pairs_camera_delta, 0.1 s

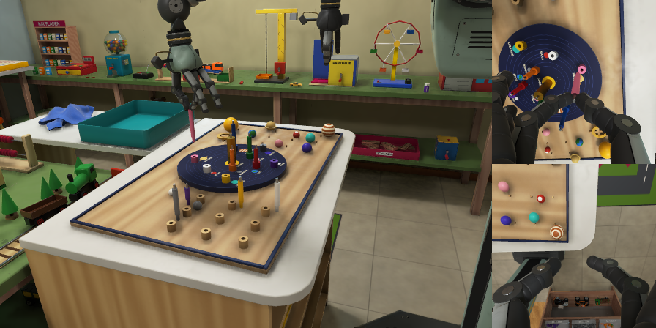R 258 -334 1221, 3 92 39, 29 -38 88, 31, tips 0 -25 145, 23 102 129, 0 23 146, -23 102 129. L -145 -154 989, 11 94 34, -77 -14 62, 1, tips 0 11 145, 23 -78 145, 0 -8 146, -23 -80 144. Base. Camera 435, -3 -92 -40

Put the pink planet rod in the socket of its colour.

R: position x=+0 y=+0 z=-1 grip=-1 thumb thumb_x=+0 thumb_y=+0 thumb_z=+0 index index_x=+0 index_y=+0 index_z=+0 middle middle_x=+0 middle_y=+0 middle_z=+0 ring ring_x=+0 ring_y=+0 ring_z=+0 | L: position x=+0 y=+0 z=+4 rotation rx=+0.3 ry=-0.2 rz=-0.1 grip=-1 thumb thumb_x=+0 thumb_y=-7 thumb_z=-3 index index_x=+0 index_y=+0 index_z=+0 middle middle_x=+0 middle_y=+9 middle_z=-4 ring ring_x=+0 ring_y=+2 ring_z=+1 | base forward=+0 left=+0 turn_left=+0.0
